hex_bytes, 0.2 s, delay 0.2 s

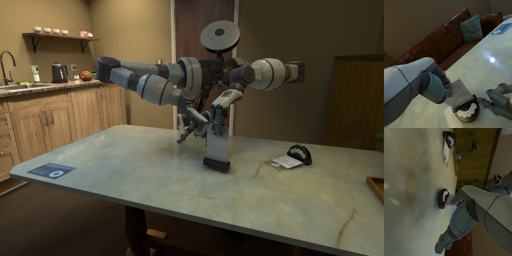R 7 362 1020, -33 64 -69, 88 -5 -47, 85, tips 21 -13 152, 22 129 153, 9 54 93. L 106 275 916, -9 99 -10, 57 13 81, 0, tips 22 -49 152, 29 -67 155, 7 -68 154. Camera 447, 0 28 96, 100 0 0

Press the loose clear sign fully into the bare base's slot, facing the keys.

6347139749AD84A8294A78008008008008008008008008007F68058388008007FEFFF7CB9A38E58096D589C80176E84F
